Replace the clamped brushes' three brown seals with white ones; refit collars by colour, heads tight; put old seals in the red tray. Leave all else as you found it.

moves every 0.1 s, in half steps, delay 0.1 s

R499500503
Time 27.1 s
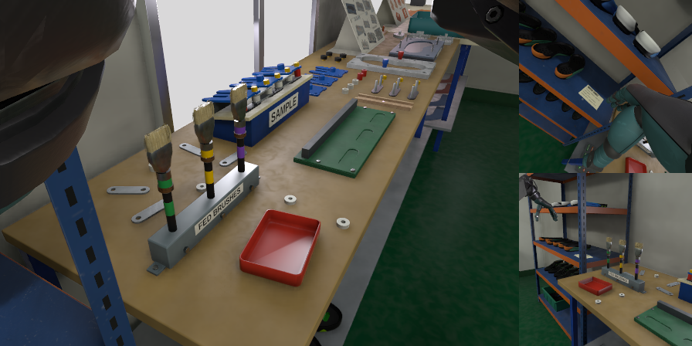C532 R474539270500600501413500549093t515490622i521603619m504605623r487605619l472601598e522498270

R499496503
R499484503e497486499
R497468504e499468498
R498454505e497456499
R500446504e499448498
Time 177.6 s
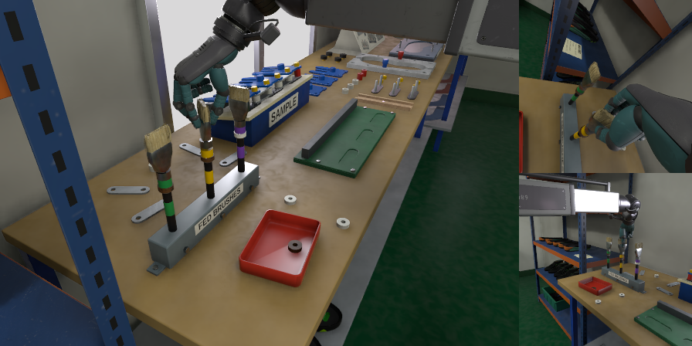C532 R480568401500600500409500459011t516534621i523560622m506560622r492529570l484530560e525519402

R498496501498472501500i499493498r500500496l500500498
R501500502
hold
Rr500500497
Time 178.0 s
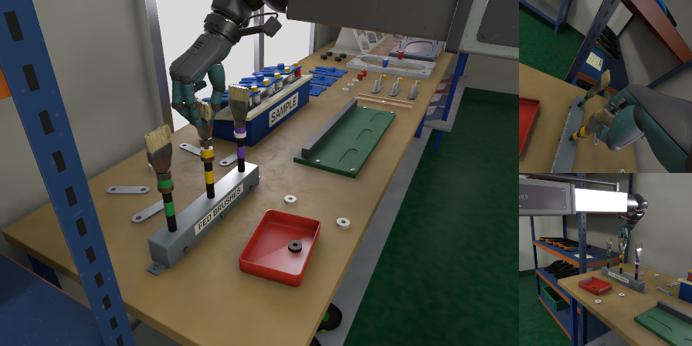C532 R480567401499600500423500437011t516534621i523560622m506561622r492528566l484531557e520518408

R501494502
R501486502
R503480496499504498500
R508476486499510498500
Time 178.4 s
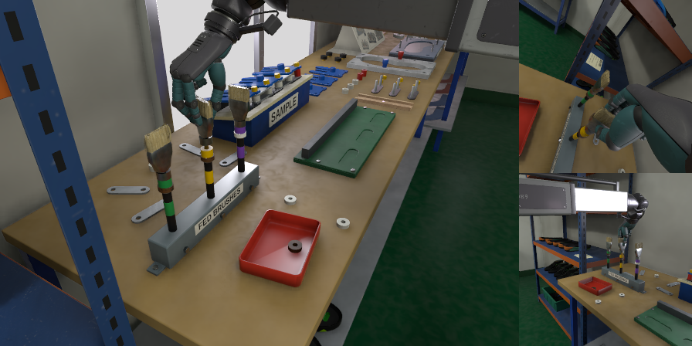C532 R480566401499600500423499437011t516534621i523560622m506561622r492528565l484531556e520517408

R521484468500518500500t499518492
R536498446500526500500
R548512430500532500500
R551518426500536500500
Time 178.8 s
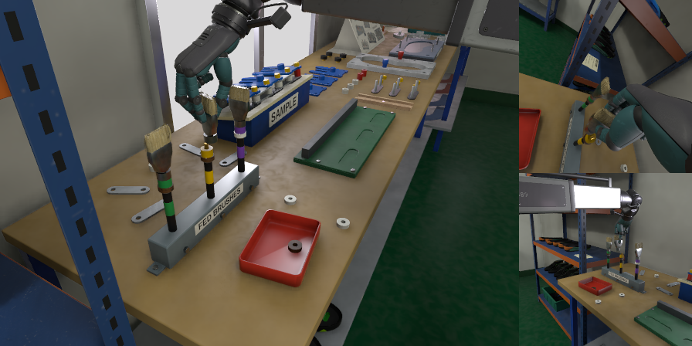C532 R485564393500600500414500449011t516534621i523560622m506561622r492528565l484531556e531515394

R545520425500536500500
R537522425500536500500
R522524424500536500500
R508526423500538500500
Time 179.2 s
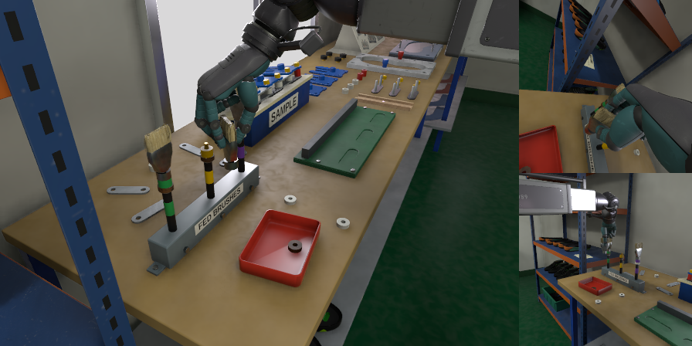C532 R494568377500600500404500473011t515535621i523560622m506561622r492528565l484531556e543519374

R490530428499538498500
R477534433500538500500
R471546443500536500500
R475560454500536500500
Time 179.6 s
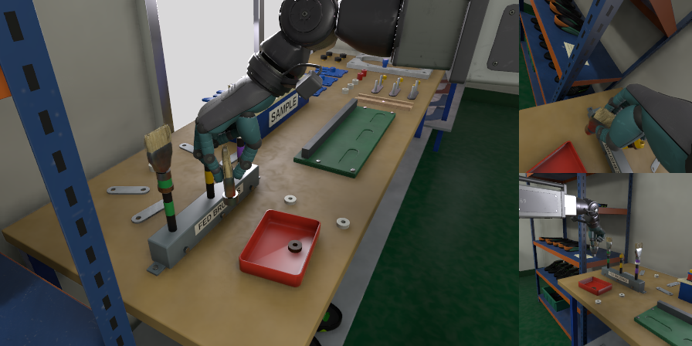C532 R492574363500600500400500497011t515535621i523560622m506561622r492528565l484531556e544523360

R481572469500538500500
R489582483498538501500
R493586492498536501500
R497586499500536500500
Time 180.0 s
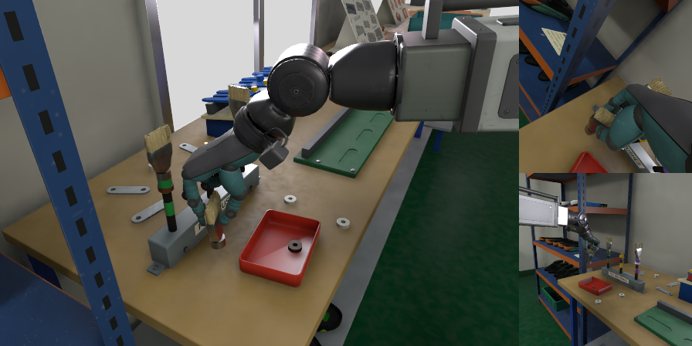C532 R488588356500600500403500523011t515535621i523560622m506561622r492528565l484531556e541535348

R500578500500530500500
R501566502500524500500t500517494i499492498
R501550502500518500500
R499534503500512500500
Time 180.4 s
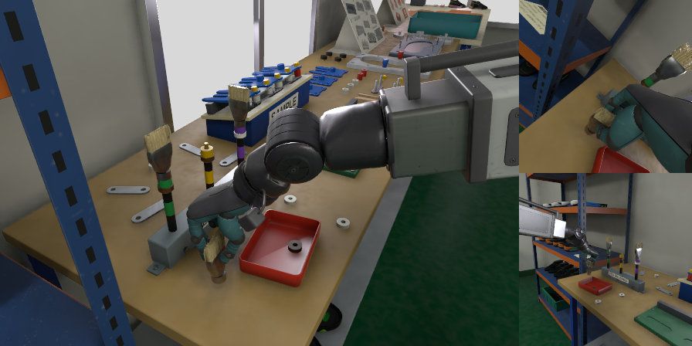C532 R488605355500600500410500544011t515535621i523561622m506561622r492528565l484531556e539548343

R499520503500508500500
hold
R501502502
hold
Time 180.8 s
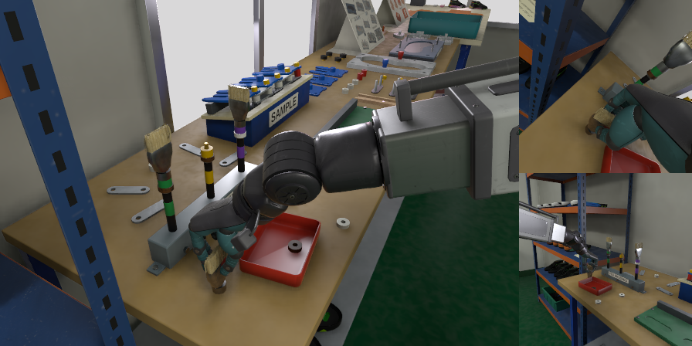C532 R488609355500600500413500550011t515534622i523560622m506561622r492528565l484531556e538552341

hold
hold
R499504503
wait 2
Rt500513495i499495498m500494497
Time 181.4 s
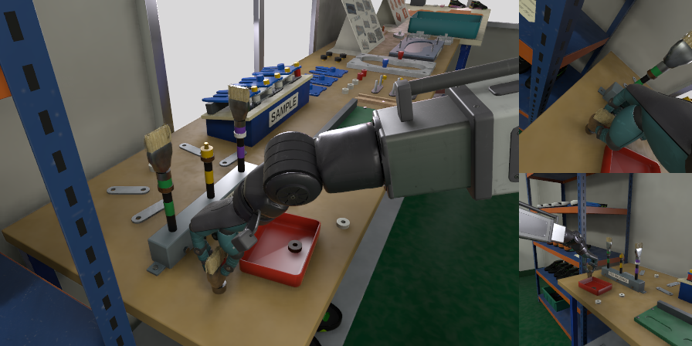C532 R488610355500600500413500549012t515534622i523560622m506561622r492528565l484531556e538553341

Rt500504499i500499500m500498500r500500499
Rt500499500i500501500m500501500r500500501
Rr499500500
Rt500499500i500501500m500501500r500500499
Ri500501500m500501500r500500499
Rt500497500i500503500m500503500
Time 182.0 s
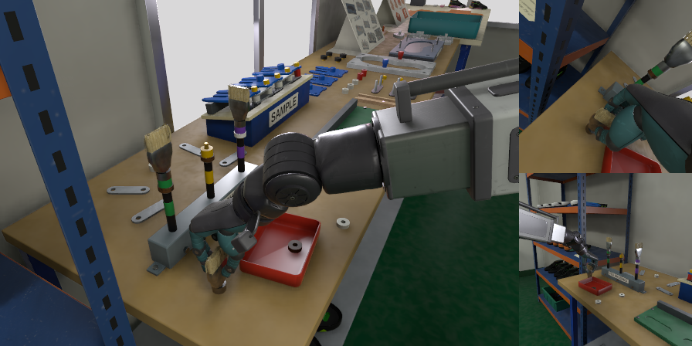C532 R488610355500600500413500549015t515532622i523562622m506563623r492528565l484530556e538553341

Rt500491500i500508501m500507500r500500503l500500505
Rt500492500i500508501l499500505
Rt500495500m500505500r499502508l499501510
Rr499502507l499501506
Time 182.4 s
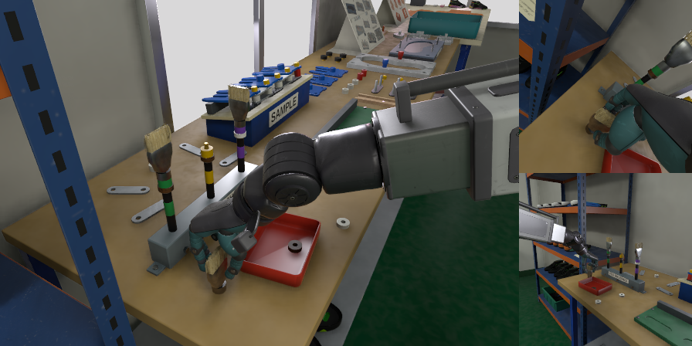C532 R488610355500600500413500549030t515524622i523569623m506569623r492528569l483530560e538553341

Rr499501505
R501496502r500501503l500501502
R501482502r500501503l500501505
R499462503l500501505
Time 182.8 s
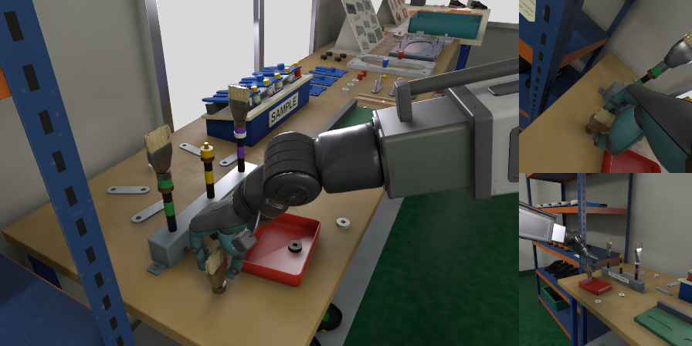C532 R488609355500600500413500549032t515524622i523570623m506571623r491530576l482532567e538552341

R499442507
R501428515
R504422537
R506424561
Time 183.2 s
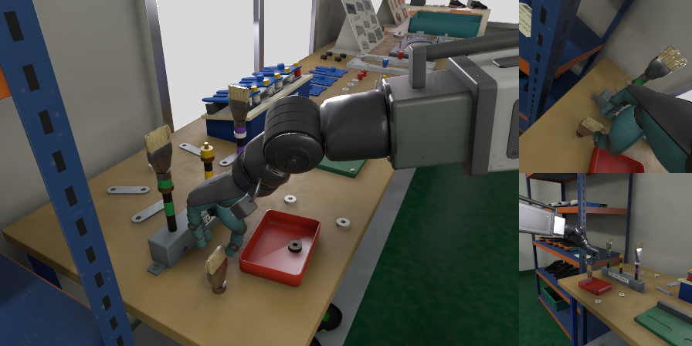C532 R488595358500600500413500549032t515524622i523570623m506571623r491531578l482532570e539540344

R507432579
R507438587
R507444592
R505448593
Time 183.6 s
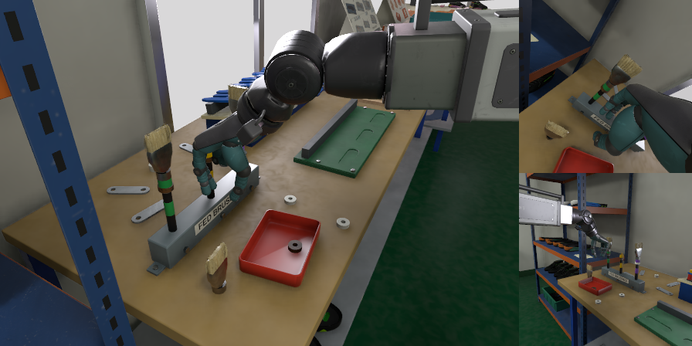C532 R490581375500600499413500549032t515524622i523570623m506571623r491531578l482532570e540529358

R502452595
R494456592
R481466581
R468476566
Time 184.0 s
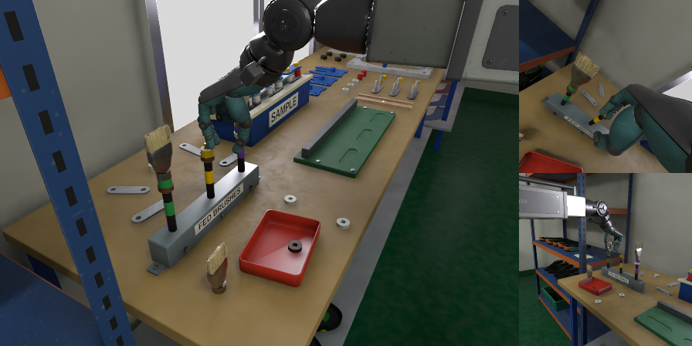C532 R490573392500600499413500549032t515524622i523570623m506571623r491531578l482532570e539523370

R460494547
R458506532
R474518519
R489520508
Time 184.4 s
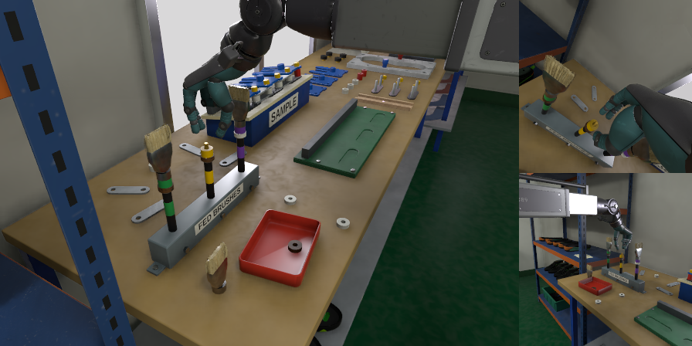C532 R482572401500600500413500549032t515524622i523570623m506571623r491531578l482532570e531521379

R499514503
hold
hold
hold
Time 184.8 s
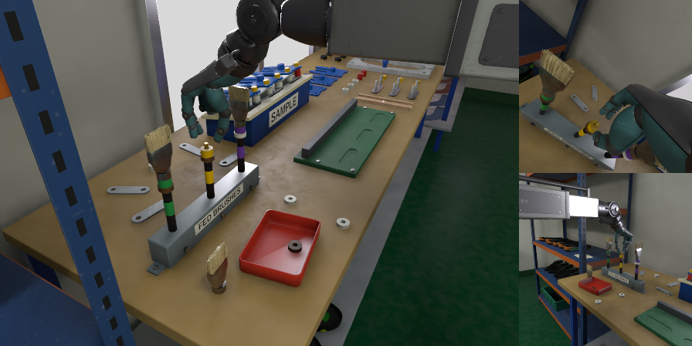C532 R481574401500600500413500550032t515524622i523570623m506571623r491531578l482532570e530524380

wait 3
R498512501
R498522501
R498528501
R499528503
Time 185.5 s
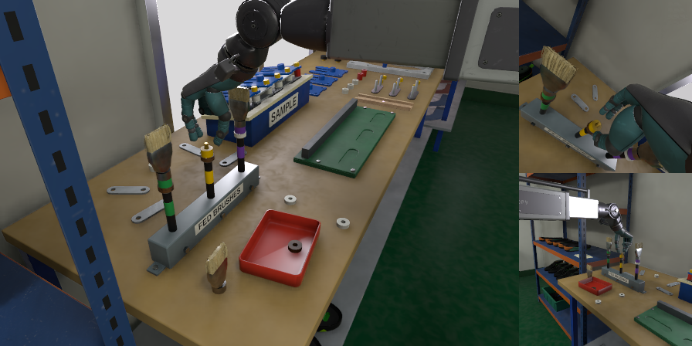C532 R481576401500600500413500550032t515524622i523570623m506571623r491531578l482532570e530526380

R499524503
R499518503
R501514502
R501510502
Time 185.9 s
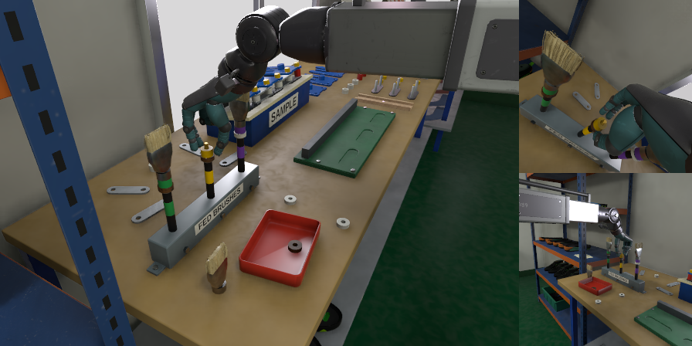C532 R481581401500600500413500550032t515524622i523570623m506571623r491531578l482532570e530530380

hold
R498502501
hold
hold
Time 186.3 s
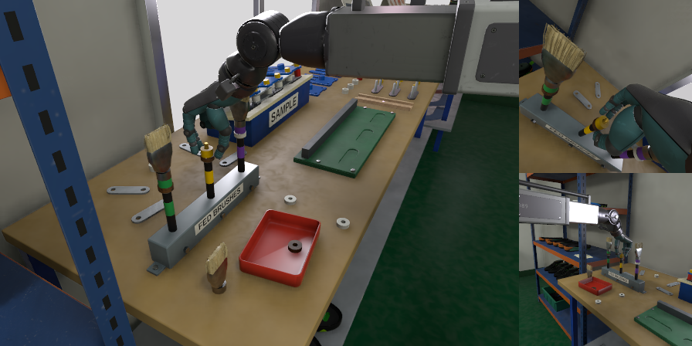C532 R481583401500600500413500550032t515524622i523570623m506571623r491531578l482532570e530531380

Rt500502500i500496500m500499500
Rt500505500i500493500m500496500
Ri500493499
Rt500504500m500496500
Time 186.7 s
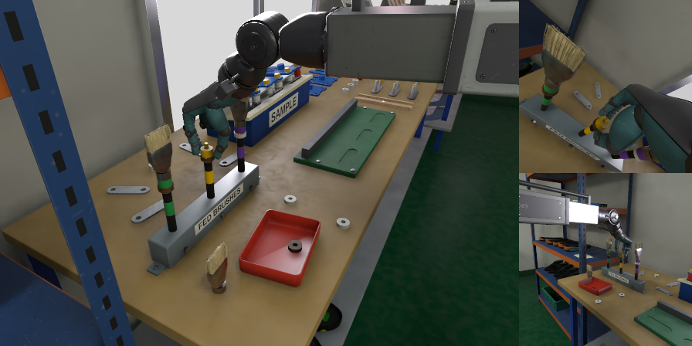C532 R481583401500600500413500550025t515527622i523566623m506569623r491531578l482532570e529531380

Rt500504500m500496500
Rt500504500m500496500
Rt500503499m500499500
Rt501507498i500497500m500497499r500499497l501500498
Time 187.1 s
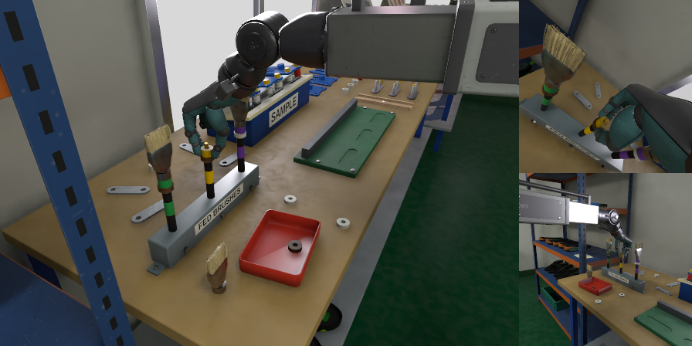C532 R481583401500600500413500550018t515531622i523563622m506564623r491531578l482532570e529531380

Rt500505498m500498499r500499496l501499496
Rt500504499i500498500r500499496
Rt500504499i500497500r500499496l501499496
Rt500505498m500497499r500499496l501500496
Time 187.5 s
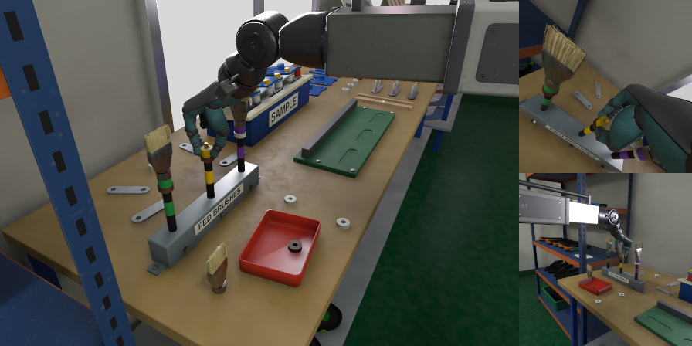C532 R481583401500600500413500550016t515532621i524563623m506564622r492530575l482531566e529531380

Rt500506498r500499496
Rt501508498i499495499m500495499r500499496l501500496
R501494502r500499496l501500496
R501488502r500499496l501500496
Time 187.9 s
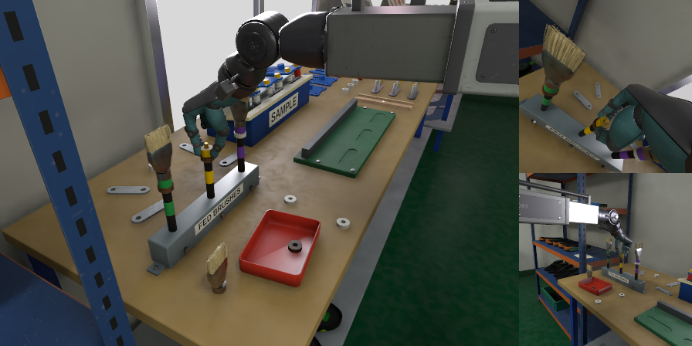C532 R481583401500600500413500550015t515532621i524561623m507563623r492529570l483531561e529531380

R501480502r500499496
R501476502r500500496l500500498
R499472503t501507498i499497499
R499468503t501506498m500497498r500501498l500500501
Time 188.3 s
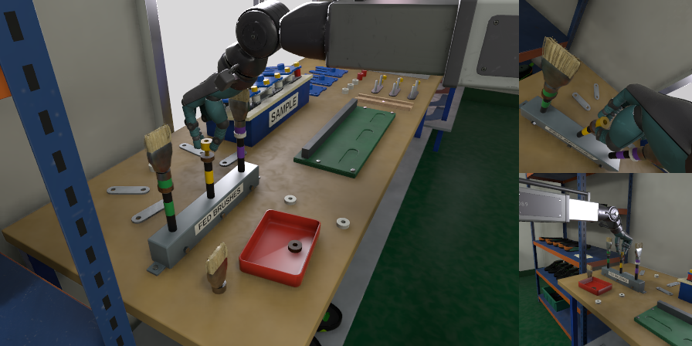C532 R481578401500600500413500550015t515532622i524561623m507563623r492528566l483531557e530528380

R501458502t500505499m500497499r500501499l500500503
R504446503t501508498i500496499m499496498
R509436504t501510497i500495499m499495498r500501498l501500501
R520438507
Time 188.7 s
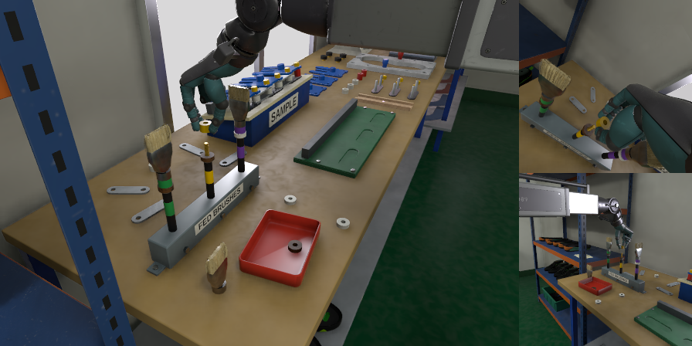C532 R481569401500600500413500550015t515532622i524561622m506563622r492529566l483531558e530521380

R550458516t501511496i499495499m500495498r500500497l501500499
R579480523i499494499m500494498
R600502528
R604516532
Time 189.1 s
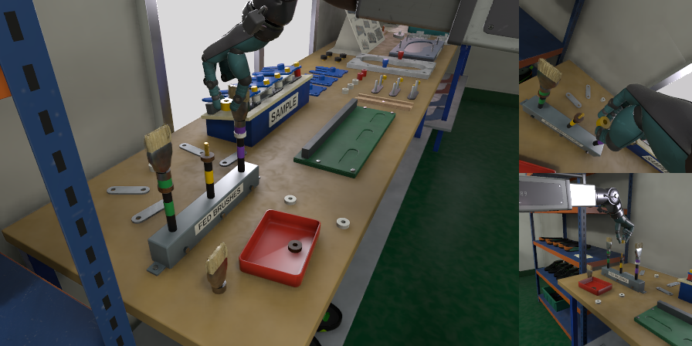C532 R496562405500600500413500550014t515533622i524561623m506563622r492529564l483531557e544513382

R601528543t501509498i499496499m500496499
R593532554t501506498i499497499m500497499
R581532569t501505499i499498500m500498500r499501499l500500502
R568534582t501503499i500499500r499501501l500500504
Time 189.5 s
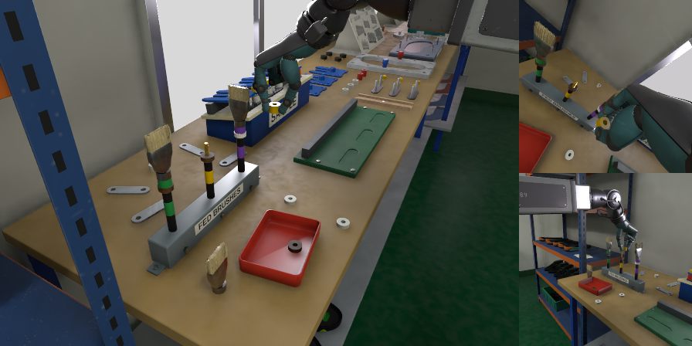C532 R514567413499600500413500549015t515532622i524561622m506563623r492529564l483531557e558517387

R551546588m500499499r499501503l500500505
R537560585t500502499i500499500m500499499r500500504l501500506
R523580567i499500500r500500504l501500506
R516598546r500500504
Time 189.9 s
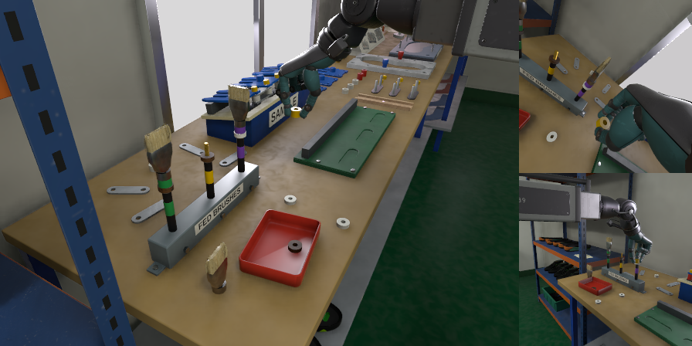C532 R524577430500600499413500549016t515531622i524561623m506563623r492530569l483531562e567525401

R508608527t501507498i500498499m500497499r500500501
R505610513t501511497i500495499m500495499r500500497l500500499
R500606504t501512496m500494498r500499496l501500497
R501598502i499494499r500499496l501500497
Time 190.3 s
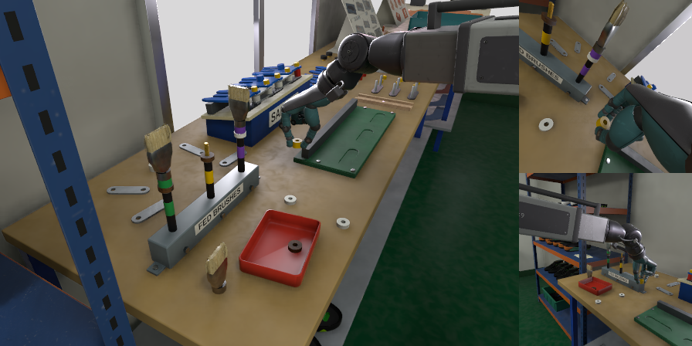C532 R526600435500600499413500549014t515533622i524561623m506563623r492530571l483531563e568542407

R498584501t501510497r500499496l501500497
R500568500t501508498i499496499m500495498r500499496l501500497
R500550500t501506498i499497499m500496498r500500496
R500534500t500505499i499498500m500498499l500501500
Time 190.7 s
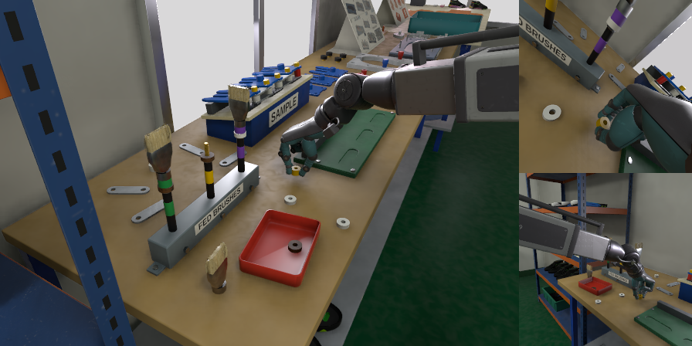C532 R526616435500600500413500549014t515532622i524560622m506563623r492528567l483530559e568557407

R498518501t500504499i500499500r499501499l500501502
R498506501t500503499m500499500r499501502l500500504
Rt501504499m500498500r499501503l500500504
Rt501505499i499498500m500497499
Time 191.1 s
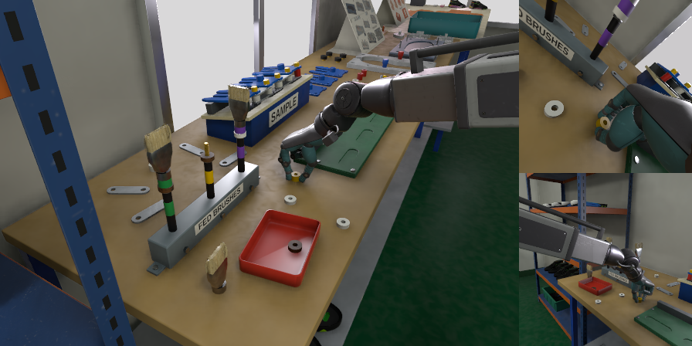C532 R526619435500600500413500550015t515532622i524561623m507564623r492529568l483531560e568561407

Rr500500499l501500501
Rt500502500i500499500m500499500l500500499
Rt500499500i501500500m500501500
Ri500501500r500500499
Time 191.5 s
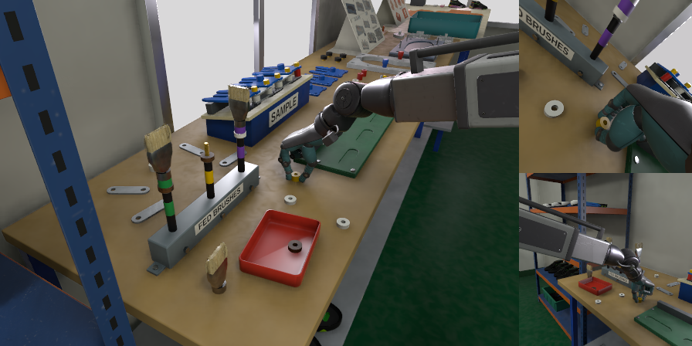C532 R526619435500600500413500550015t515532622i524561623m507563623r492530569l482531561e568561407

Rt500498500i500501500m500502500
Ri500502500m500502500
Rt500496500i500504500m500505500
Rt500491500i500509500m500509500r500500503l500500502
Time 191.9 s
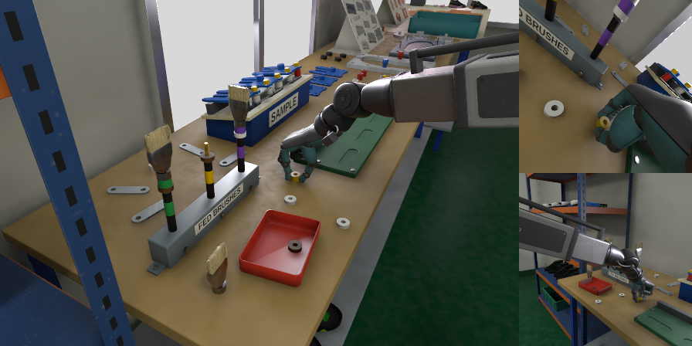C532 R526619435500600500413500550017t515531621i524563623m506565622r492529568l482531560e568561407

Rt500489501m500510501l500501504
Rt500488501m500509501l500501507
R498500501m500507501r500501503l500501506
R498484501t500492501m500506501r500501503
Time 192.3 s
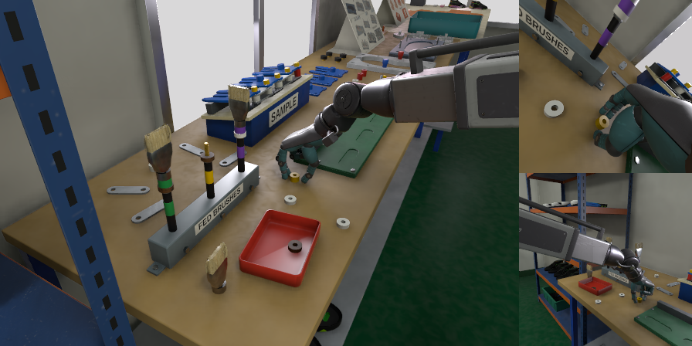C532 R526619435500600500413500550033t515524621i524571623m506572622r492530572l482531565e568561407

R498462501t500498501m500503501r499502505l500501505
R500436500t500502500r499501504
R500418500t500509499i499498500m500496499r500500501l501500501
R500402500t500504500i500499500m500497500r500500501l501500501
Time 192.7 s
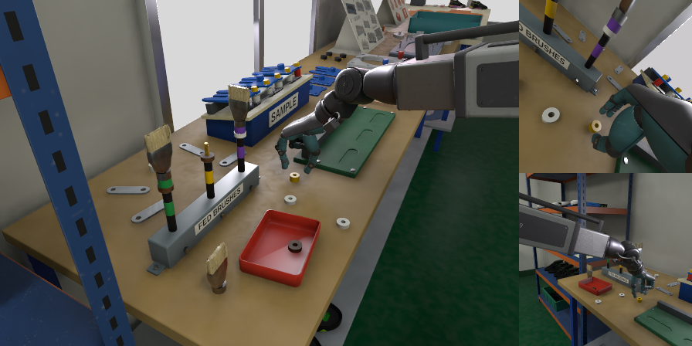C532 R526610435500600500413500550038t515520622i524571623m506576623r491531578l481532570e568555407

R497394499t500501500m500499500
R496394493t500504500i500498500m500497500r500500499l501500500
R493396483t500500501i500501500m500499500r499500500l500501500
R486402467t500501500i500499500m500499500r500500499
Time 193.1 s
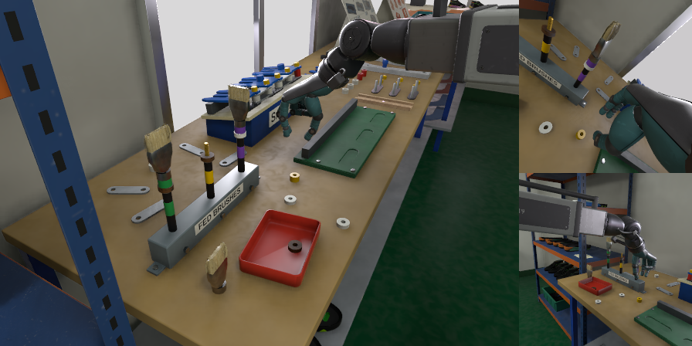C532 R525585433500600500413500550030t515526622i524570623m506572623r491531578l482532570e568533405

R478410451t500498500i500501500m500499500r500500501
R468426433i500501500
R462440423
R449450423
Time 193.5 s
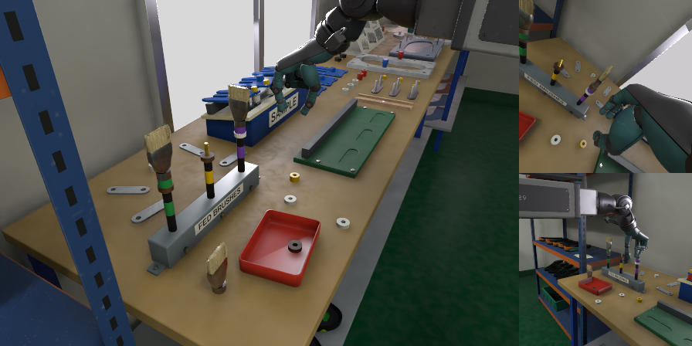C532 R521570423500600500413500550032t515524622i524571623m506572623r491531579l481533570e566522397

R436454430r500500499
R421456443
R412458452
R406462465
